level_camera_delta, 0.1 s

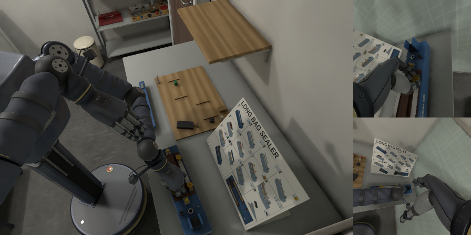R -192 493 348, 0 100 0, 95 0 -30, 96, tips 15 -12 123, 21 106 124, 4 106 125, -13 107 122, -28 104 102. L -76 838 271, 0 100 0, -80 0 60, 16, tips 23 -31 124, 20 -65 126, 4 -58 125, -10 -43 56, -22 -42 51. Camera 931, -6 80 60, 100 8 0

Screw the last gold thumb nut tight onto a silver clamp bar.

R499500500 L499491500500500500512t497507500i500493500m500489500r500501502l501500500
